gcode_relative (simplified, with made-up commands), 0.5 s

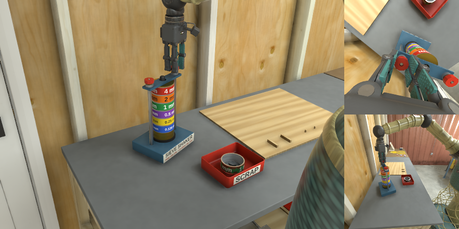R 909 -86 307, 0 0 -100, -51 86 0, 29. Camera -89 432 718, 78 -40 -48, -46 -89 0

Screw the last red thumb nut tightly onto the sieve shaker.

G91 G1 X-0.2 Y0.6 Z-0.4 A-0.1 B-0.3 C-59.9 S19.2
